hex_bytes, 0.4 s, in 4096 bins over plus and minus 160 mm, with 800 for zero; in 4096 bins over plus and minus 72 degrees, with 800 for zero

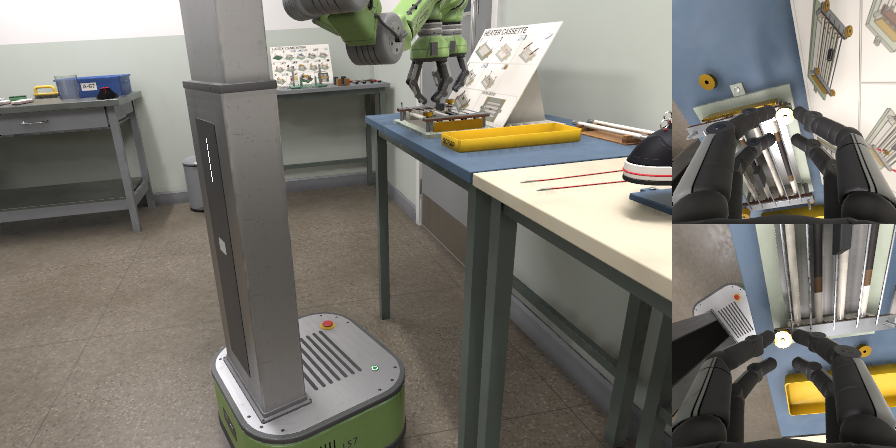R 234 134 1262, 0 100 0, 100 -1 7, 18, tips 18 -17 146, 18 17 147, -18 17 147, -18 -17 147. L 344 134 1517, 0 100 0, 100 0 -9, 18, tips 18 17 147, 18 -17 147, -18 -17 147, -18 17 147. Base. Camera 1055, -2 35 94, 100 6 0

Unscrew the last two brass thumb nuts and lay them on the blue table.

8087F1818804804809DA88008008008008008008008008008008008007F480F813800800800DB9800800800800800800800800800800800800800800800
